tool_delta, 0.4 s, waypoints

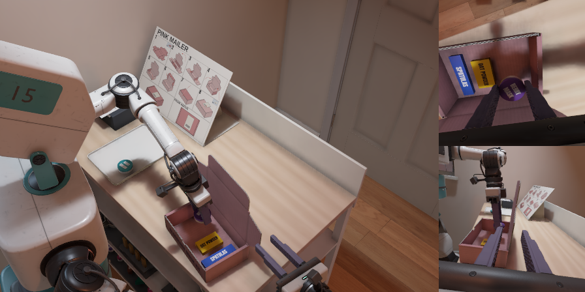R 128 1103 718, -55 14 82, 83 0 56, 40. L -54 1197 893, 15 98 11, -56 -1 83, 53. Base. Camera 1274, 0 71 70, 100 0 0

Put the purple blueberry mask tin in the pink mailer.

R500500500 L502501556501499500497 B500500500
